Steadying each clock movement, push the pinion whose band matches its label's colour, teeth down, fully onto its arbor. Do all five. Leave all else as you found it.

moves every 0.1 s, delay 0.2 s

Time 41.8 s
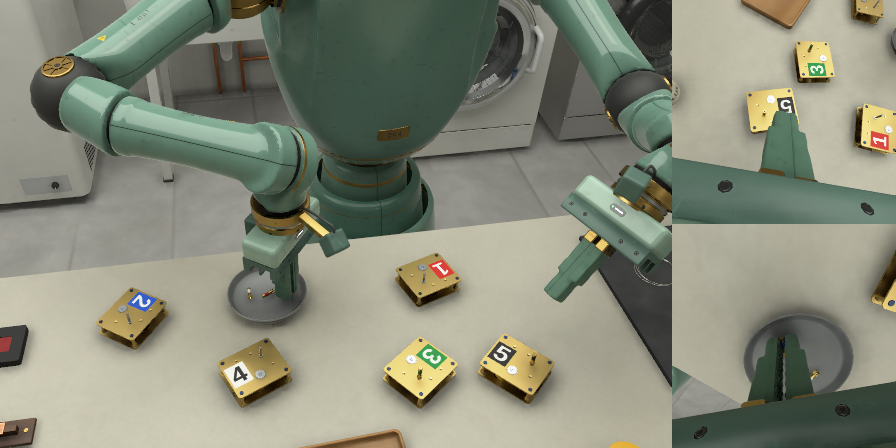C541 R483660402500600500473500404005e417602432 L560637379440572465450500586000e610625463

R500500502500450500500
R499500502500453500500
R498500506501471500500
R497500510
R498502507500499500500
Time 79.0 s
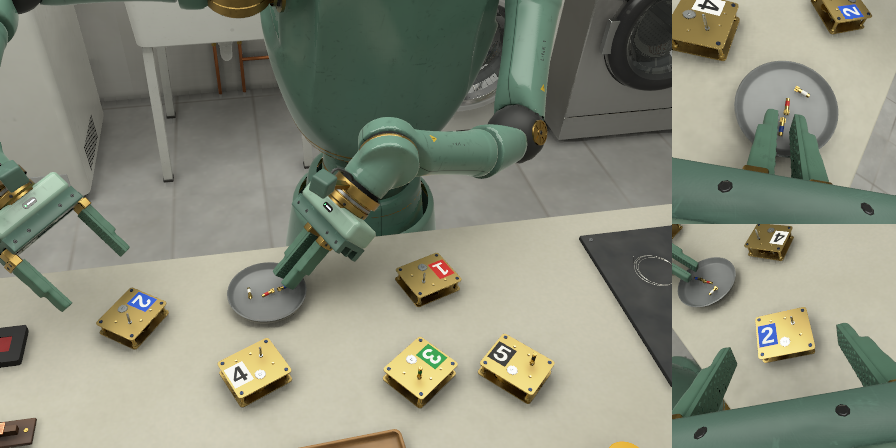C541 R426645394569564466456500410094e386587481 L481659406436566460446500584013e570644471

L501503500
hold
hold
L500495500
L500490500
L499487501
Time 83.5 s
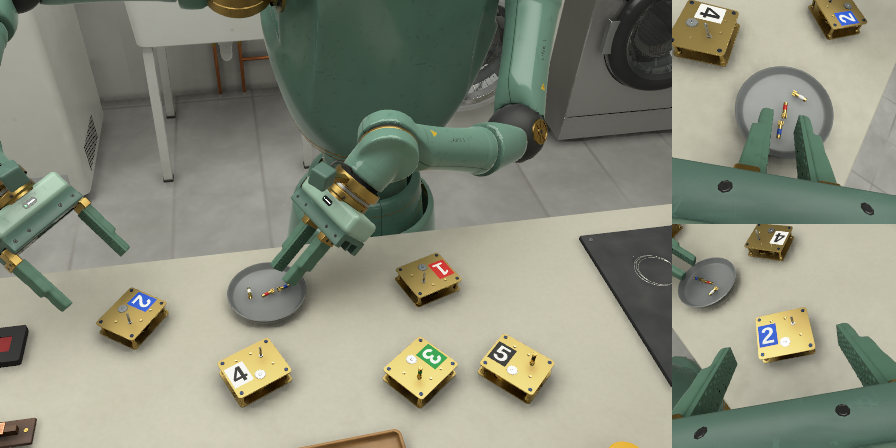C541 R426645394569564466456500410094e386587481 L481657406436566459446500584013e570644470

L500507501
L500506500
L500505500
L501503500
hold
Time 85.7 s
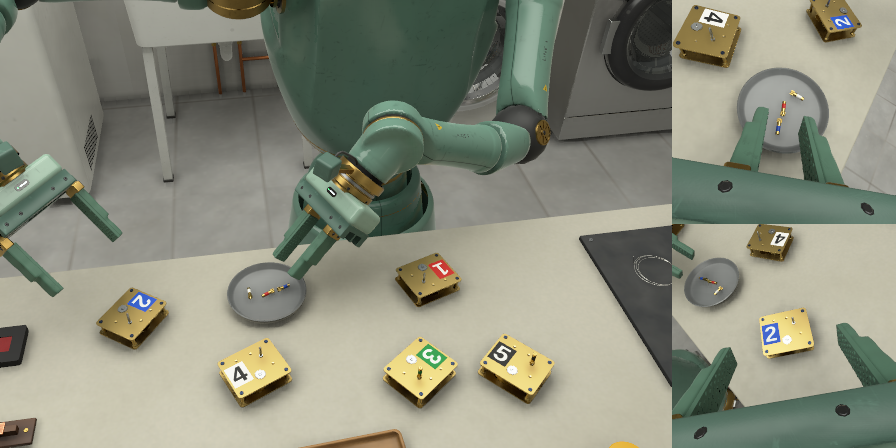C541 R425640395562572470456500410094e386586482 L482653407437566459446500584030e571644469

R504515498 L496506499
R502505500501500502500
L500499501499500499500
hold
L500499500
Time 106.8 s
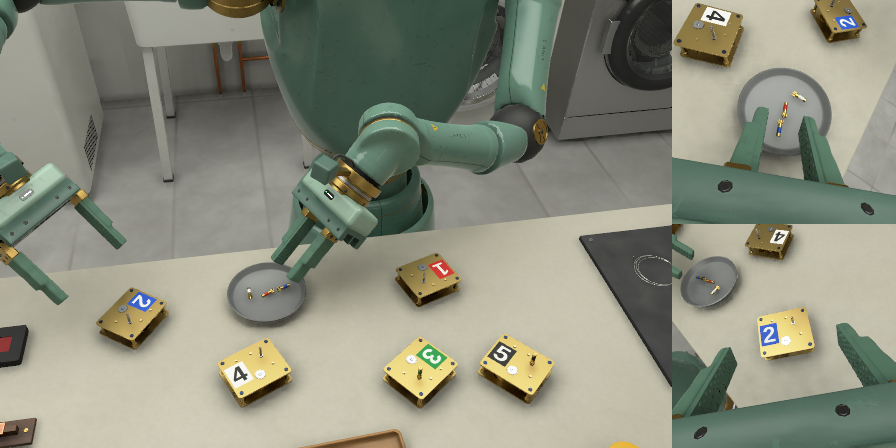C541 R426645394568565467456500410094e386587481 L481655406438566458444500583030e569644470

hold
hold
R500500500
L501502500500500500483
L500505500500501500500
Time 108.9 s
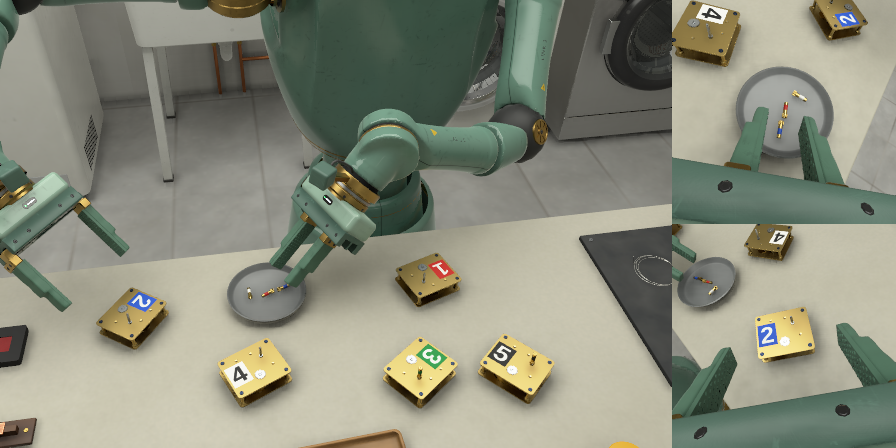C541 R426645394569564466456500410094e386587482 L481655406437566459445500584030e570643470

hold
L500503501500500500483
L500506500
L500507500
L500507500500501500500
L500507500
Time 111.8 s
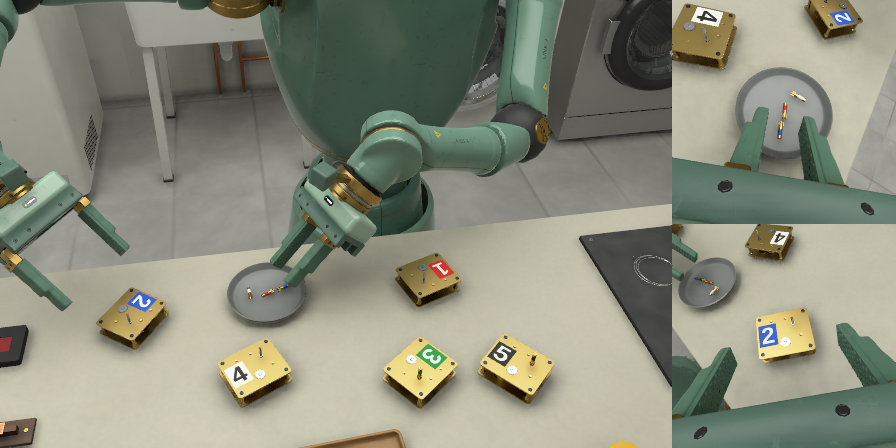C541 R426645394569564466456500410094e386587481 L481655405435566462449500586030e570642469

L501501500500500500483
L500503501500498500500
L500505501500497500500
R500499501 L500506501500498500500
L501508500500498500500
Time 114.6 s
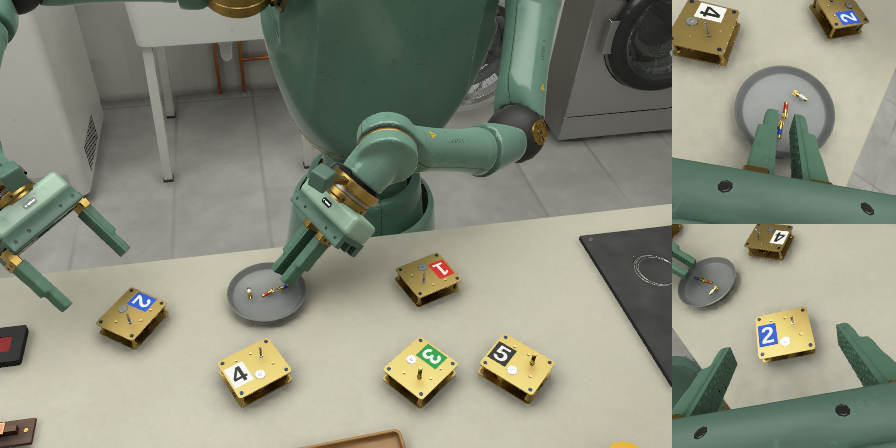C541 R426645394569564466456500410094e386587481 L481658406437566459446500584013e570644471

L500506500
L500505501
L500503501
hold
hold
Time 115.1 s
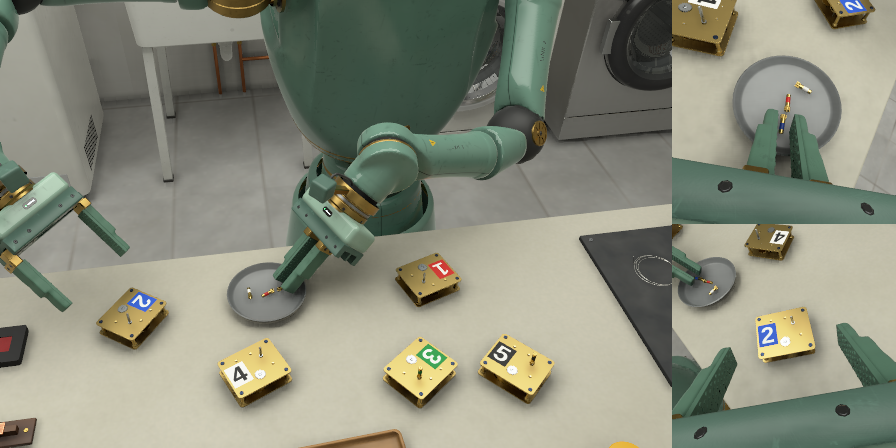C541 R426645394569564466456500410094e386587481 L481661406436565459446500584013e570645471

L500495500
L500490500
L500486500
L500488500500500500517
L500493501
hold
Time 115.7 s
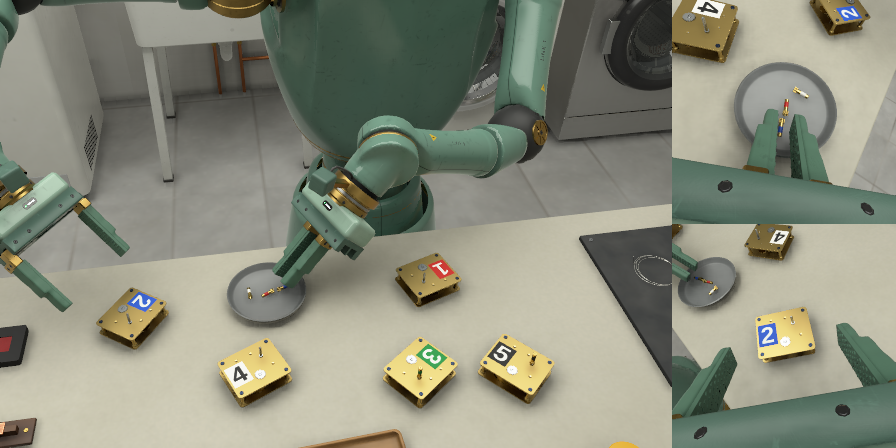C541 R426645394569564466456500410094e386587481 L481656406436566459446500584013e570643470

hold
L500499500
hold
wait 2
R497487502 L505493503
R494479504 L508488505
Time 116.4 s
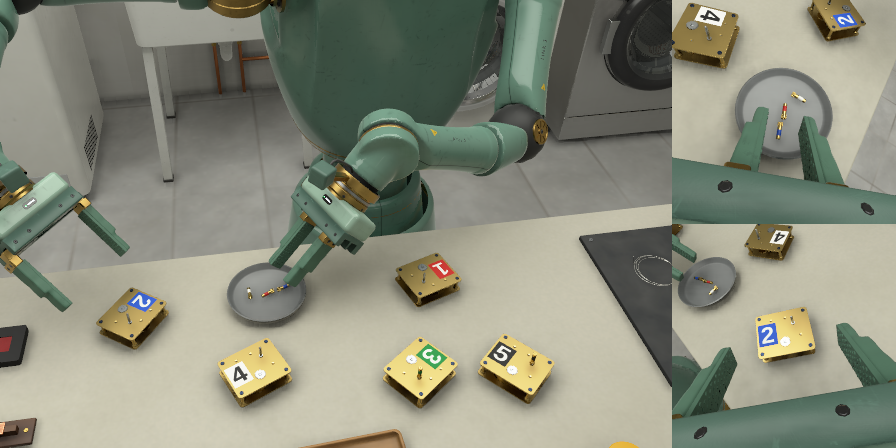C541 R426645394569564466456500410094e386587481 L481655406436566459446500584030e570643470

R499495502 L502497502
R505515498 L494508497
R504516497 L494509496
R502505499 L498503499500499500500
L500499502500499500500
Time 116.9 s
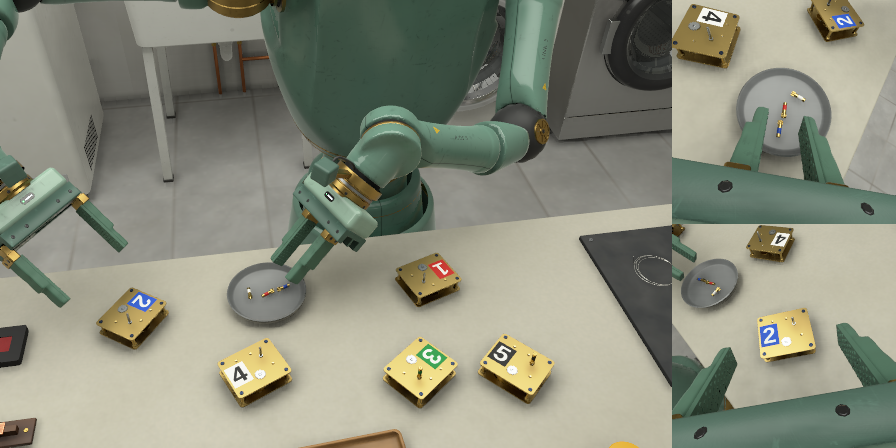C541 R426645394569564466456500410094e386587481 L481655406436566459446500584030e570643470

hold
L500500500500500500483
L500503500
L500505500
L500507501500501500500
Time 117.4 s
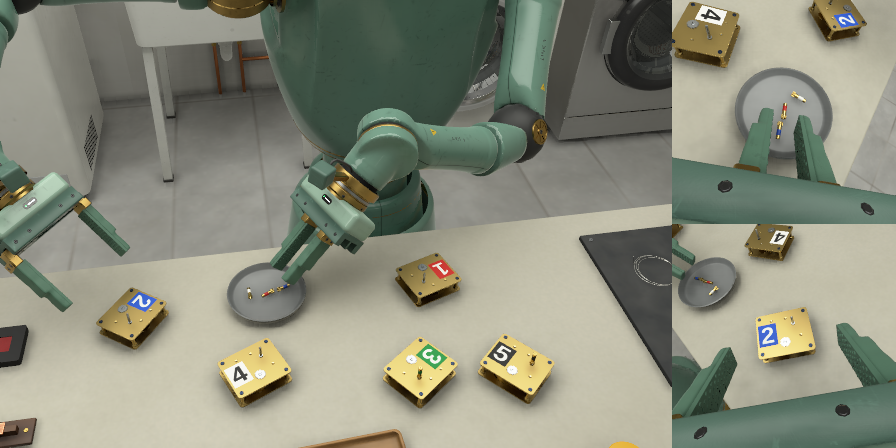C541 R426645394569564466456500410094e386587481 L481656406437566459445500584013e570643470

L500508501
L501507500
L501506500
L500504500
L500502500
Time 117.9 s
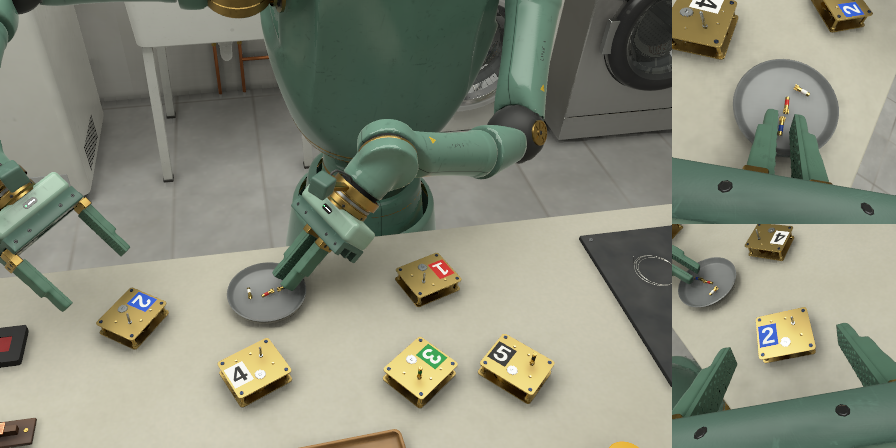C541 R426645394569564466456500410094e386587481 L481660406437566460446500584013e570645471

L500501501
hold
hold
hold
L500495500
L500490500
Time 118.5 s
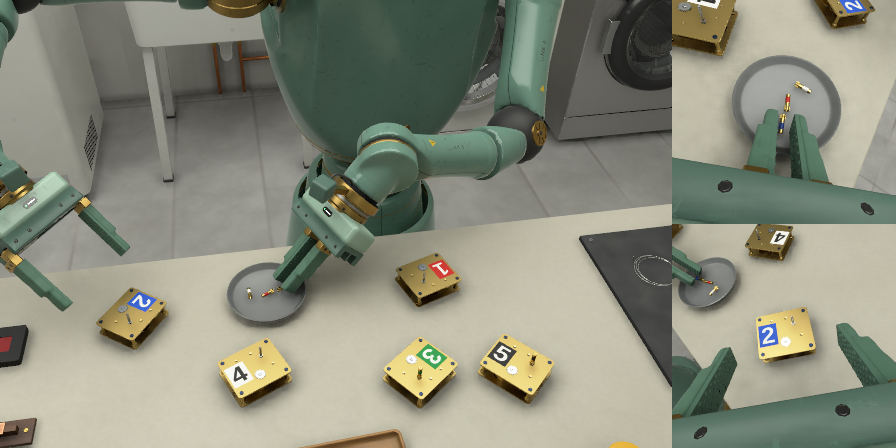C541 R426645394569564466456500410094e386587481 L481661406436566459446500584013e570645471

L500486500
L500487501500500500517
L500493501
L500498500
hold
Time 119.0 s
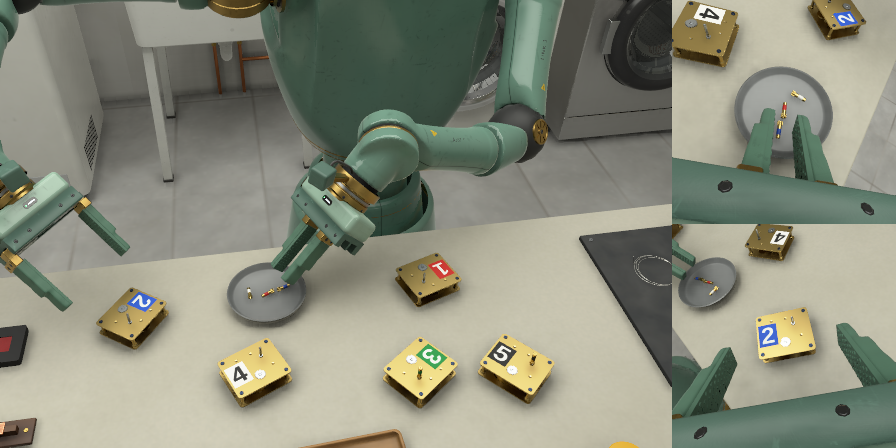C541 R426645394569564466456500410094e386587481 L481655406436566459446500584030e570643470

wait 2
L500503500500500500483
L500506500
L500507500
L500507500
L500507500
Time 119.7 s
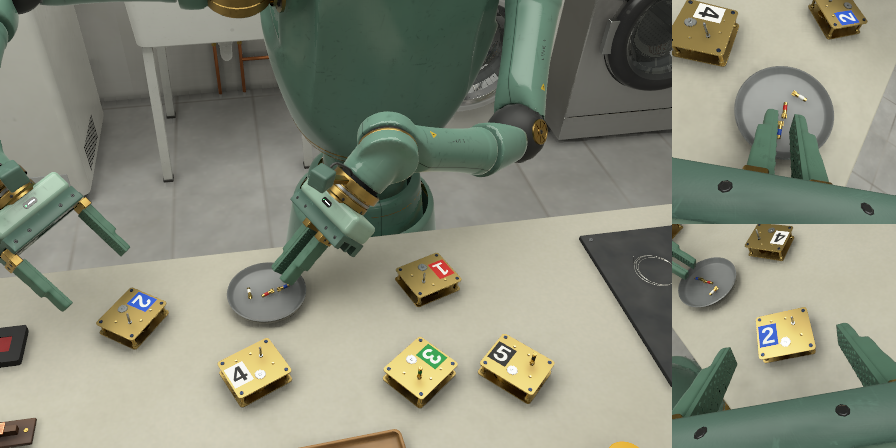C541 R426645394569564466456500410094e386587481 L481657406436566460446500584013e570644470

L500507501
L500505501
L500502500
L501501500
hold
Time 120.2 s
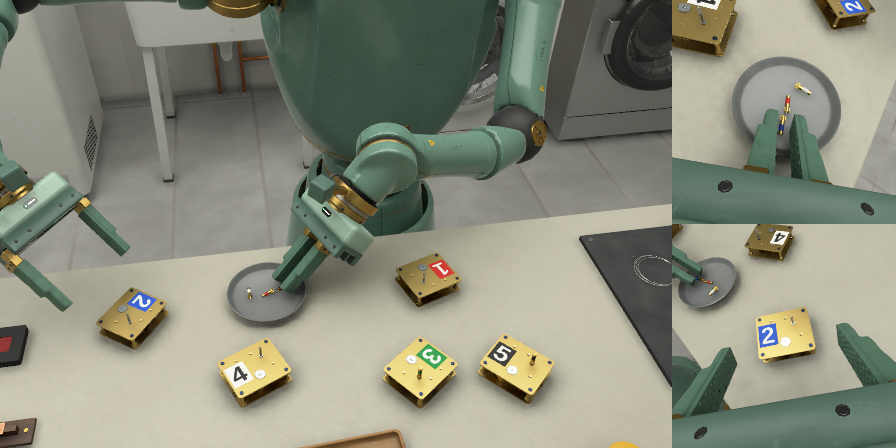C541 R426645394569564466456500410094e386587481 L481661406436566460446500584013e570645471

hold
hold
L500495500
L500490500
L499487501
L500488501500500500517
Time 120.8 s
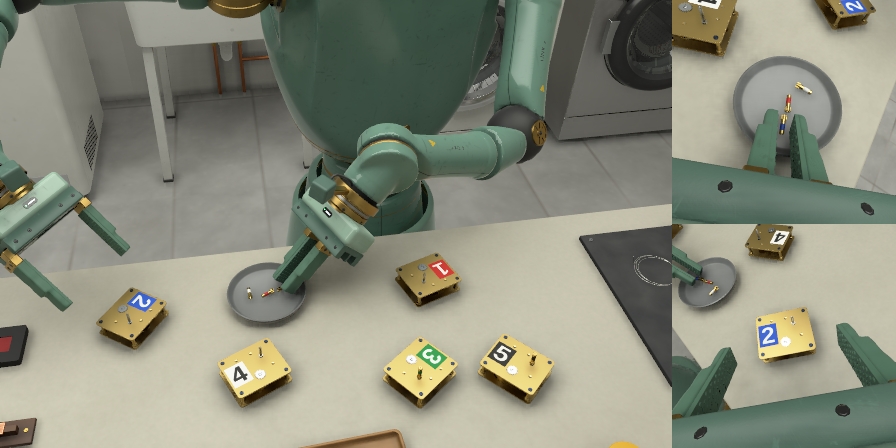C541 R426645394569564466456500410094e386587481 L481659405436566459446500584013e570644471

L500492500
hold
hold
hold
hold
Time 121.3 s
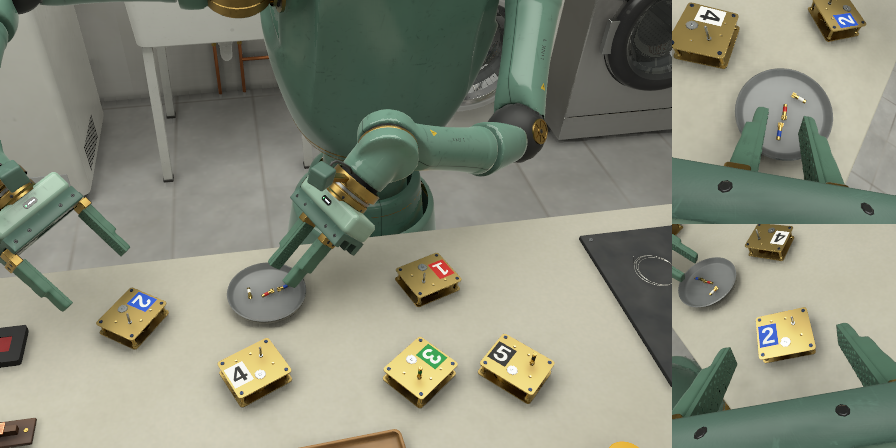C541 R426645394569564466456500410094e386587481 L481655406436566460446500584030e569643470

L500503501500500500483
L501506501
L501507501
L501507501
L500507501
L500506500
L500504500
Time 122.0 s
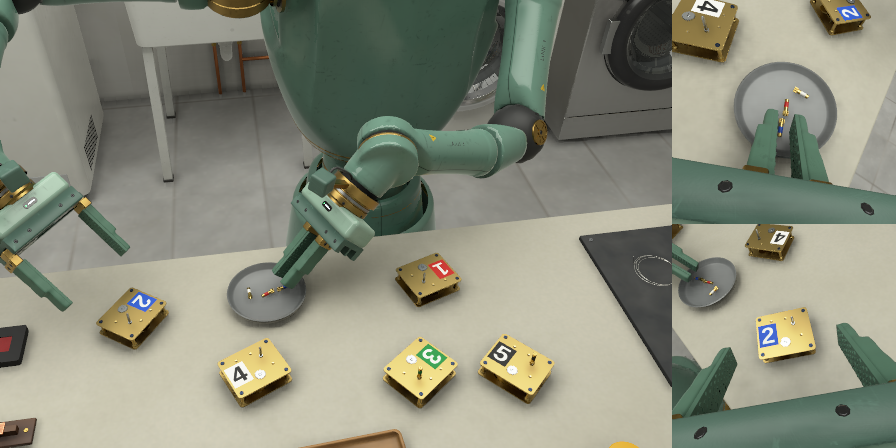C541 R426645394569564466456500410094e386587481 L481659406437566460446500584013e570644471

L501503501
hold
L500501500
R500500500
L500501500500500499500
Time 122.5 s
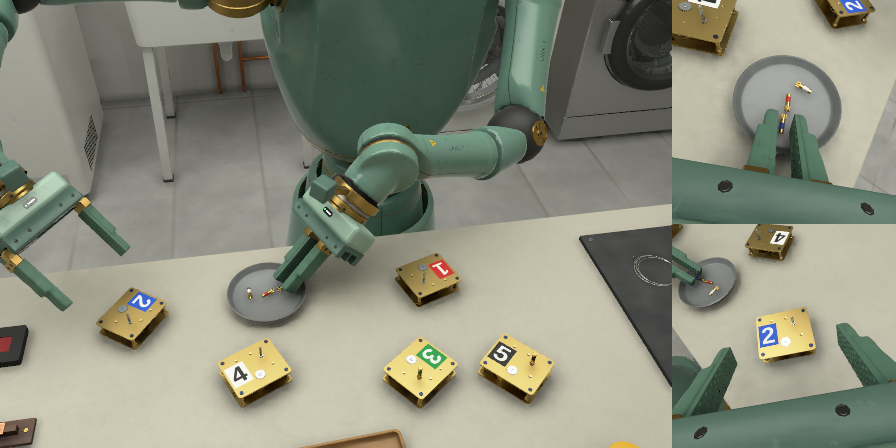C541 R426645394569564466456500410094e386587481 L481661406436566459446500584013e570645471

hold
hold
L500500500
L500500500500500500487
hold
hold
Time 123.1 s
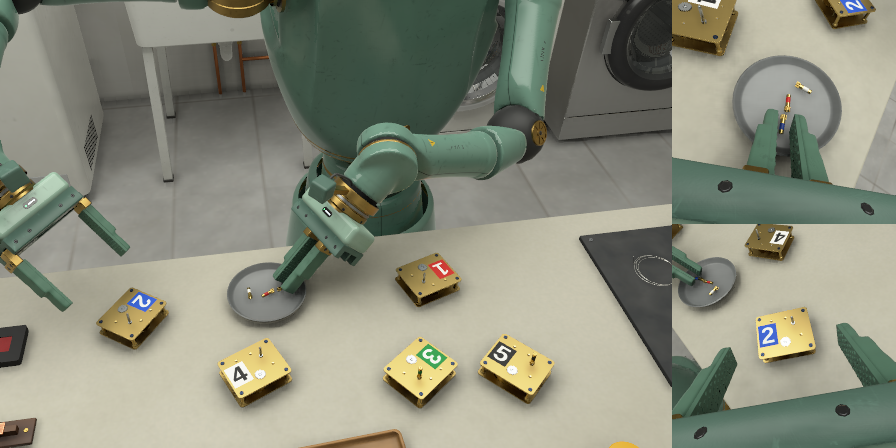C541 R426645394569564466456500410094e386587481 L481661406437566460446500584013e570645471

hold
hold
hold
R504504499 L502489501
R509510498 L504478501498501498500
R511514497 L506474500489510492500
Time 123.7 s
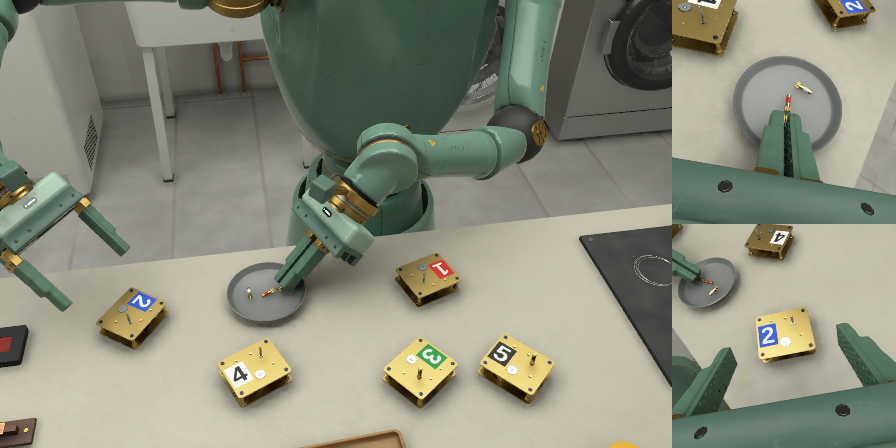C541 R427647394569564466456500410094e386587481 L482657406437566459446501584003e570644471

R510516497 L507476499480520486500
R508516498 L508478498477524483500e513482484
R506514498 L509480497476525482500e513481484
R504511499 L510481497476525481500e514480484
R504509499 L511483496477525481500
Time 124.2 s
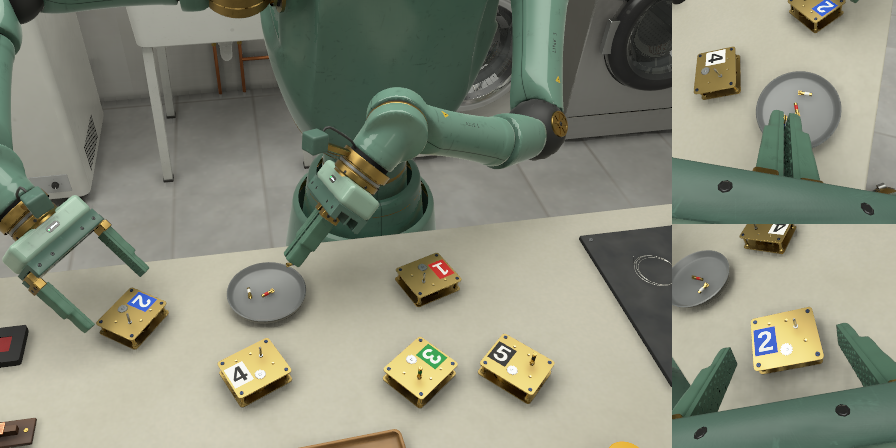C541 R432655392569564466456500410094e387589476 L485646405439567457483541589003e577636463

R503508499 L512484495477525481500
R502507499 L513486495477525481500
L512487494477526481500
R501500501500500500469 L512489494477526481500
L513490494477526481500
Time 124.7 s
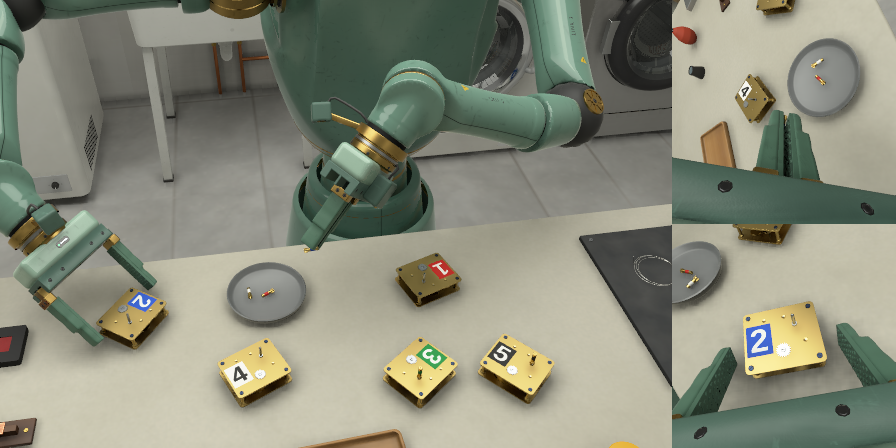C541 R433659391569564466456500410094e387591474 L492638402443569456542571556003e585624456

L513491494478525480500
L512492494478526480500
L511494494479526480500
L511495494479526480500
R500500500500500500490 L511496494479526479500
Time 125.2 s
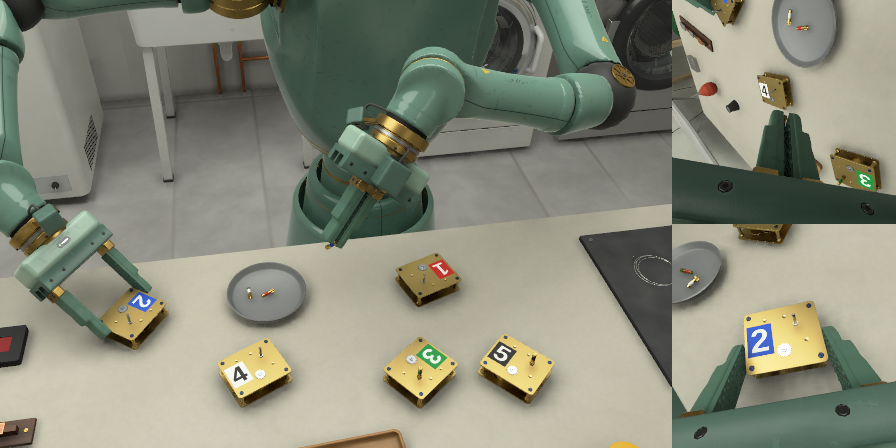C541 R433659392569564466456500410069e387590474 L499634398447571453581558494003e592614453

L509497494479527479500e505491498
L507499494480526480500
L506502495482524481500
L505504495484520483500
L503502497491512491500
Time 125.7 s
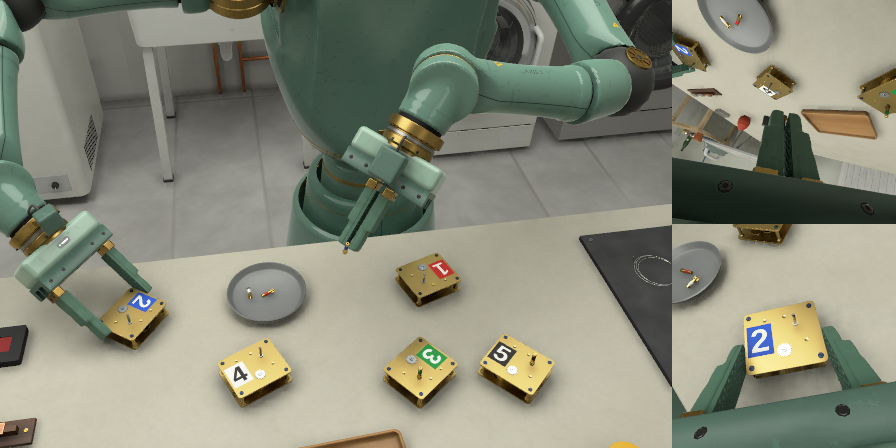C541 R433659391569564466456500410069e387591474 L504634395451572451576507435003e595609452

hold
hold
L499500500500500499500
hold
hold
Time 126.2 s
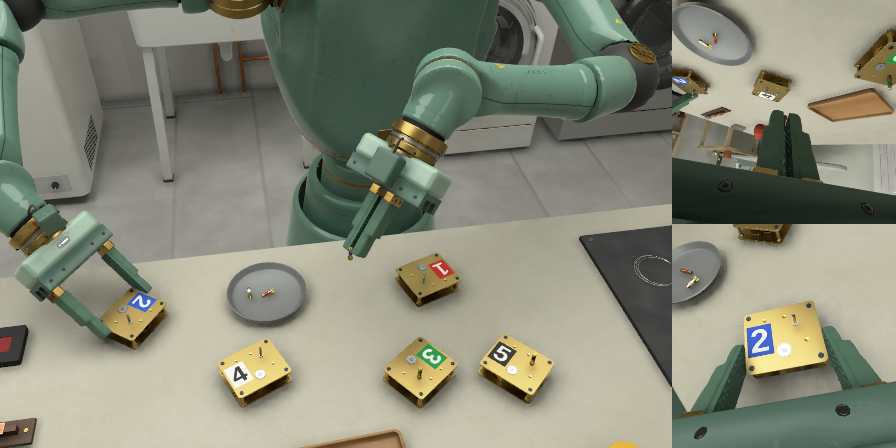C541 R433659391569564466456500410069e387591474 L504634394452572451571500430003e595608452

R504490501
R509481501
R522476501
R535475501
R543480501
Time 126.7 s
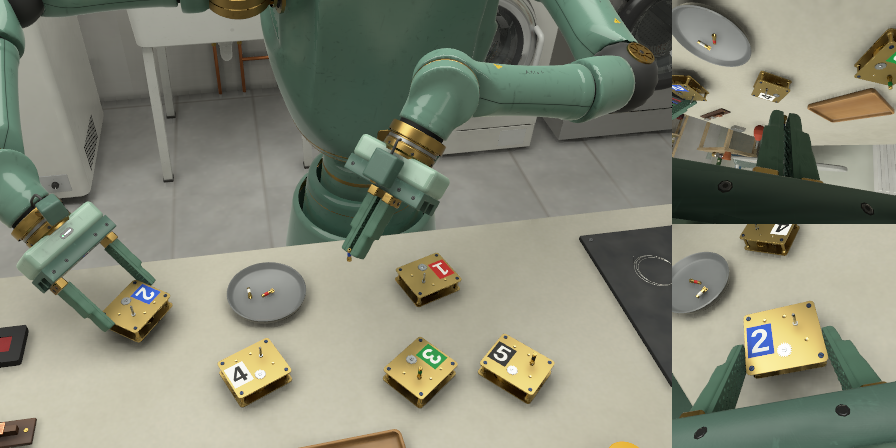C541 R438652392569565466456500410069e387589476 L504634394452573451571500430003e595608451

R546486501
R547491502
R548494502
R549497502
R548500502
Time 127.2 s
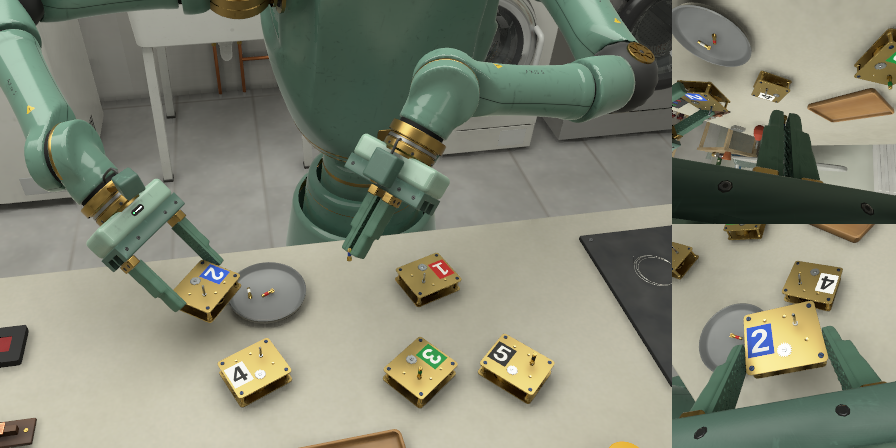C541 R466646392568565466456500410069e388591470 L504634394452573451571500430003e595608451

R548503502
R547506501e515510470
R544512501e517508469
R539517502e518511472
R527520503
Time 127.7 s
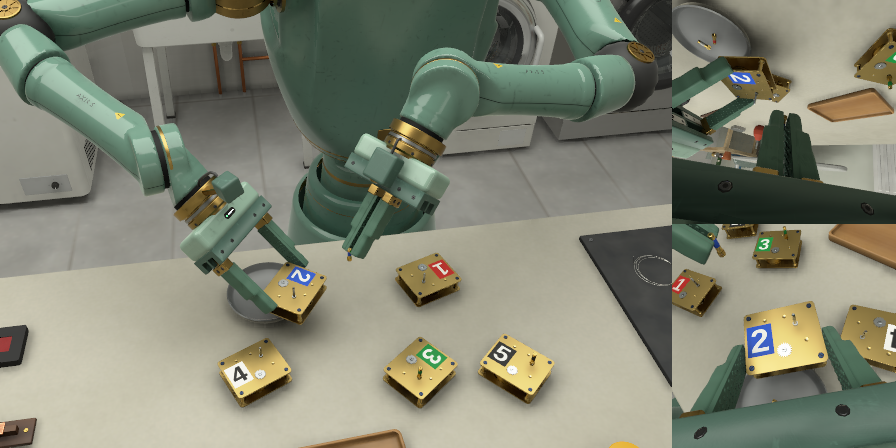C541 R490649393569565466456500410069e396596454 L504634394452573451571500430003e595608452

R514518503 L500499501
R505511502
R500504500
hold
hold
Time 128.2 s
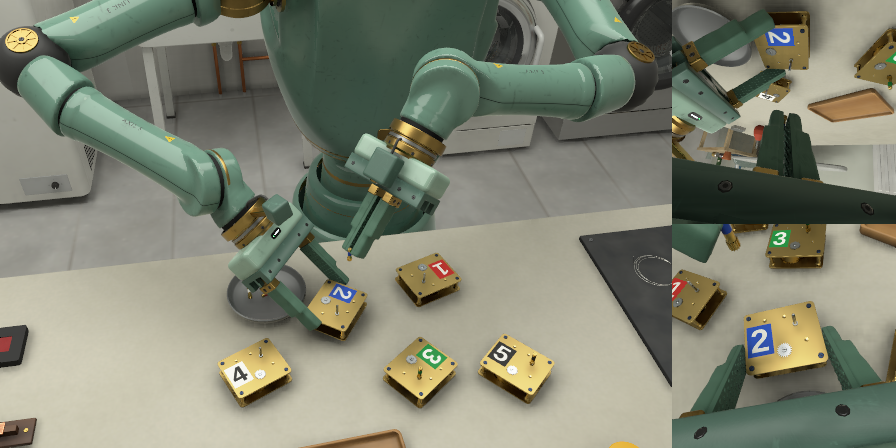C541 R498657393569564466456500410069e401601448 L504634394452573451571500430003e595608452

hold
R500500501
R500502501
R500503501
R500503501
R500502501
R500502501
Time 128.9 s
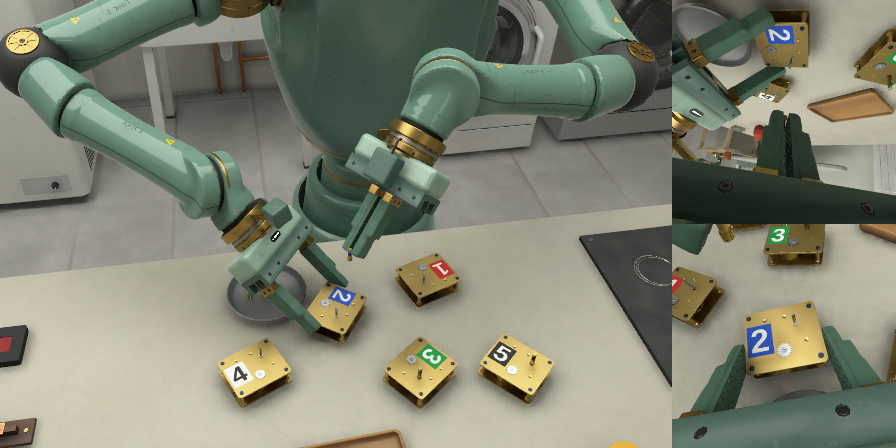C541 R498658394568565466456500410069e401602448 L504634394452573451571500430003e595608452

R500503501
R500499501
hold
R500499500
hold
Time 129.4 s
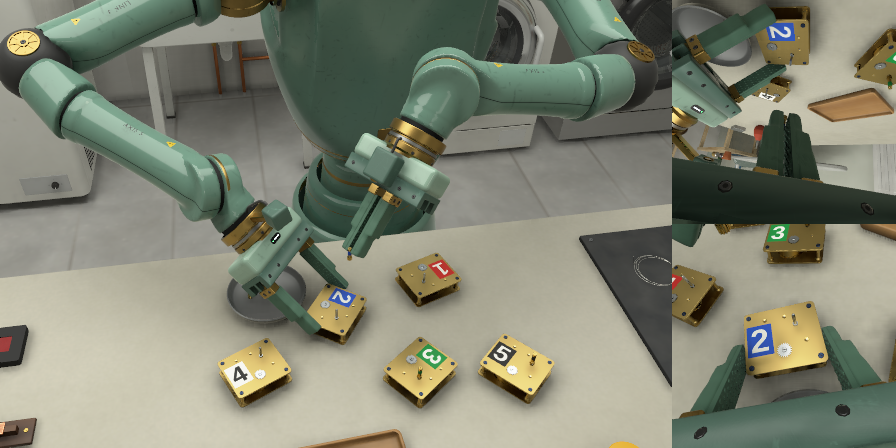C541 R498659394569564466456500410069e401602448 L504634394452573451571500430003e595608452

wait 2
L495515496
L491529491
L491531491
L494526494
L497514497
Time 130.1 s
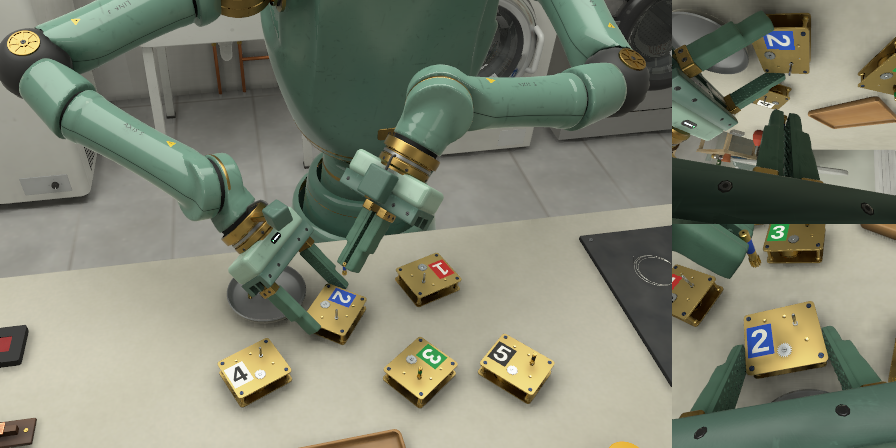C541 R498659394569564466456500410069e401602448 L502642391452573451571500430003e591613452

L499504500
hold
hold
L500503500
L499506500
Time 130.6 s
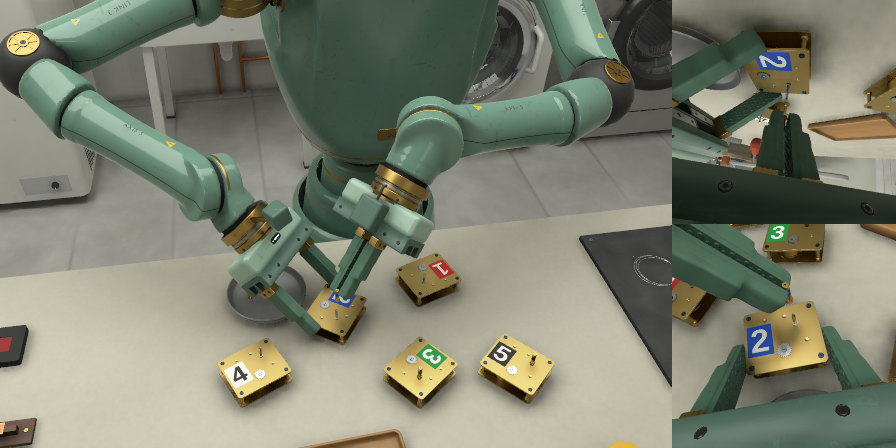C541 R498659394568565466456500410069e401602448 L500648390452572451571500430003e589615453

L499506501500500501500
L500505501
L500504501
L500503501
L500502500
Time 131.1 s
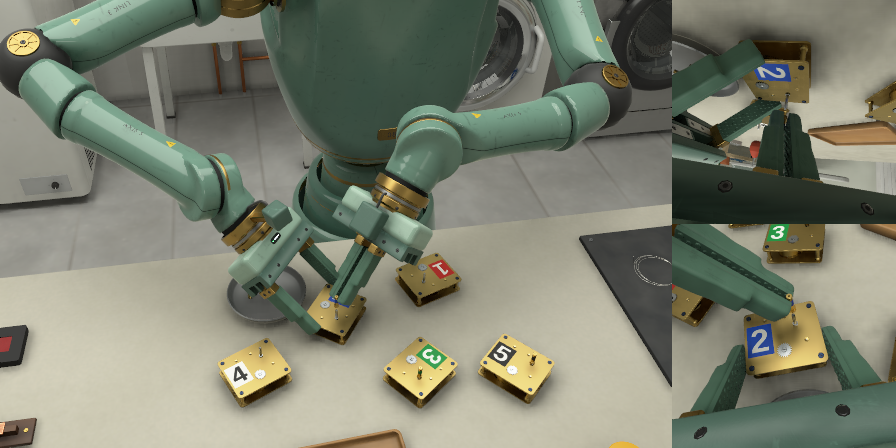C541 R498659394568565466456500410069e401602448 L500651390451572451571501430003e589617453

hold
L500499501
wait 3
L500500501
hold
L499501501
hold
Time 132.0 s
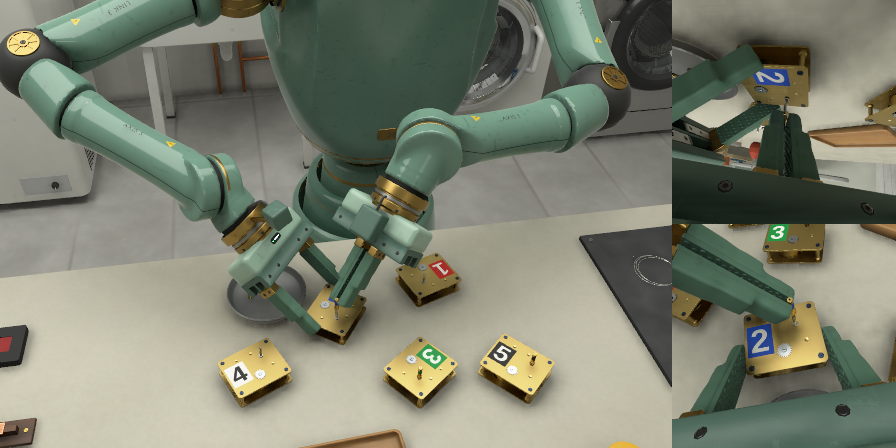C541 R498659394569564466456500410069e401602448 L500652390451572451571500430003e589617454

L500501501
L500502501
L500503501
L500503501
L500503501
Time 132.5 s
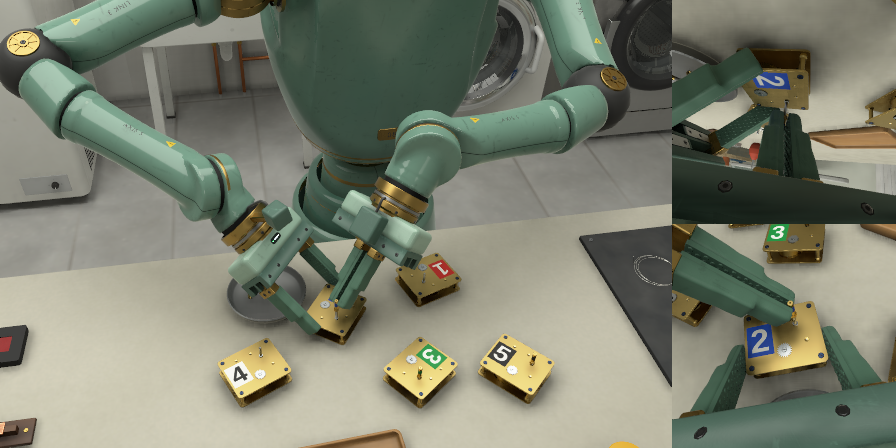C541 R498659394569564466456500410069e401602448 L500653390451572451571500430003e589618454

L500503501501500500500
hold
hold
L500499500500500500500
hold
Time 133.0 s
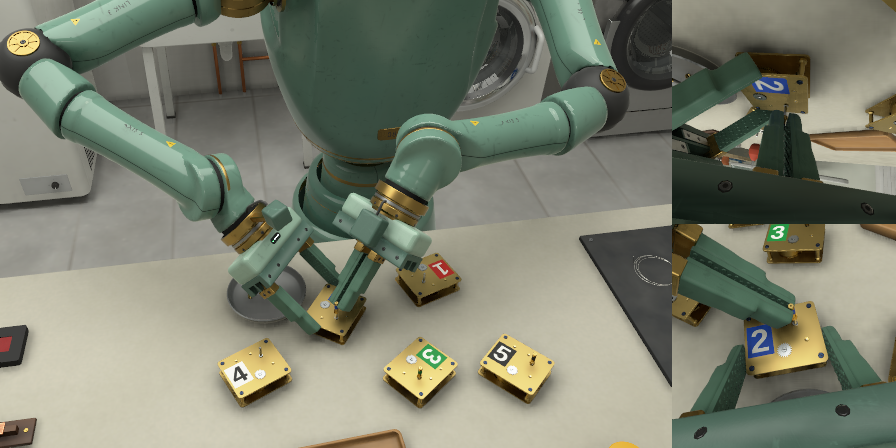C541 R498659394568565466456500410069e401602448 L500654390451572451571501430003e589618454

hold
L500500501
L500500501500500500510
L500500501500500500509
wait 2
L500499500
L499494499
L497488498500500499500
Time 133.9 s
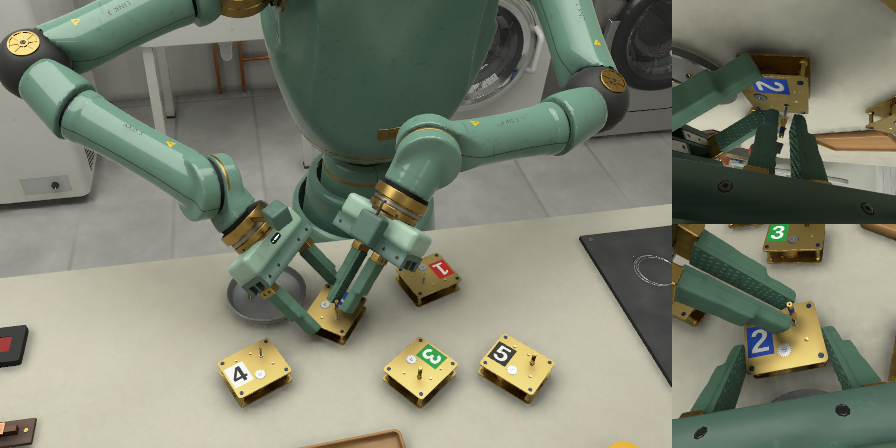C541 R498659394568565466456500410069e401602448 L500654390451572451572501430012e589618454

L496486497
L495488495
L496493497
hold
hold
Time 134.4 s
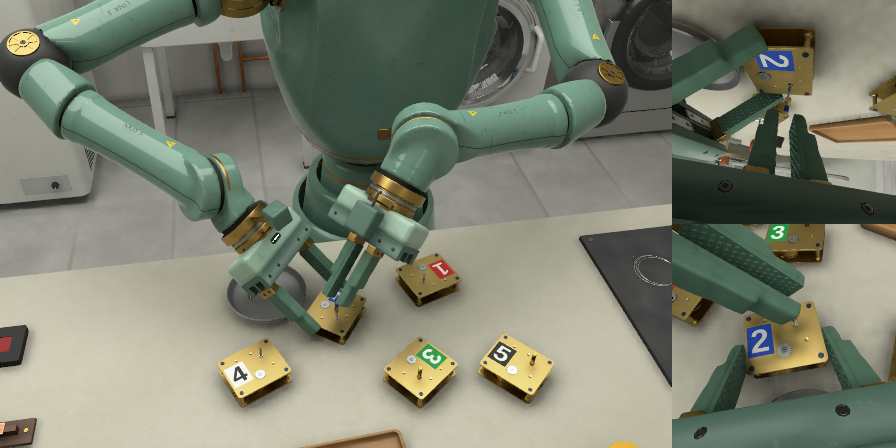C541 R498659394568565466456500410069e401602448 L498648388451572451571501430012e586614452

L501500500500500500488
hold
hold
hold
L500500501
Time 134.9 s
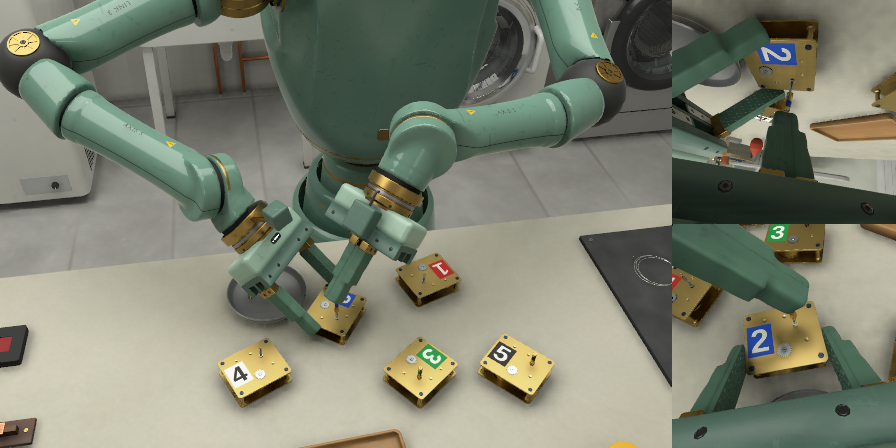C541 R498659394569564466456500410069e401602448 L498648388451572451571501430000e586614452

L500503500
L500506500
L500508501
L500509501
L500508500
L500510500
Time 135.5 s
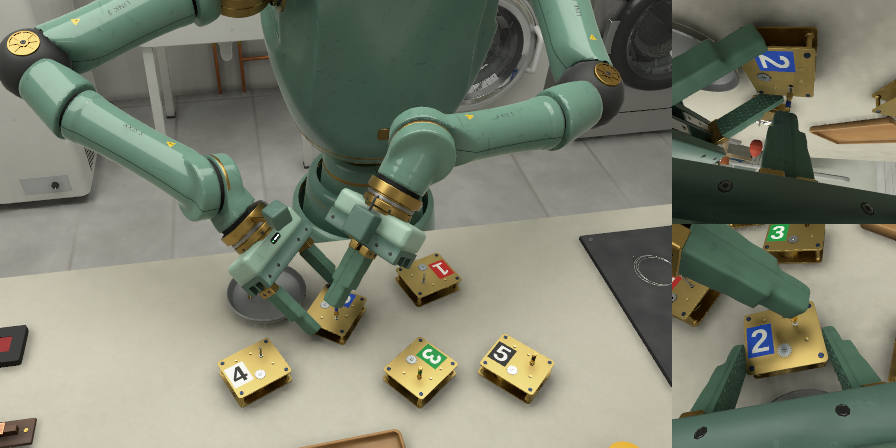C541 R498659394569564466456500410069e401602448 L498651388451572451571500430000e586616453

L500512500
L500510500
L500511500
L500508500
L500502501
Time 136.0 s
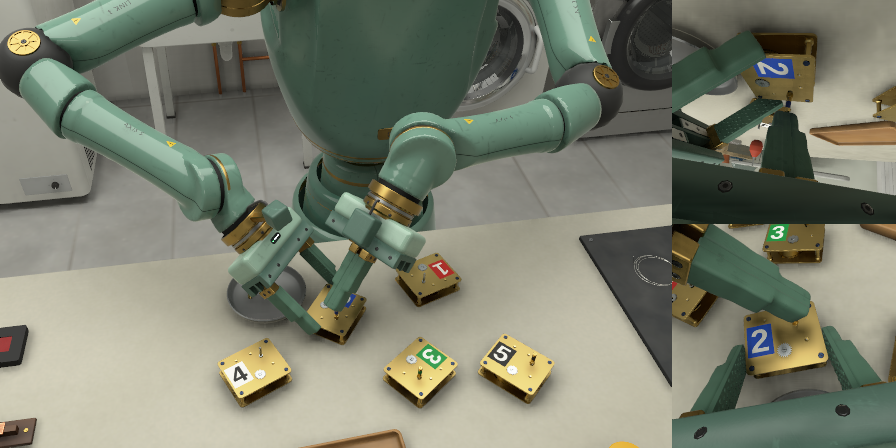C541 R498659394569564466455500410069e401602448 L498652388451571450571500430000e586617453

L503496503
L508489509
L510485511
L506491507
hold
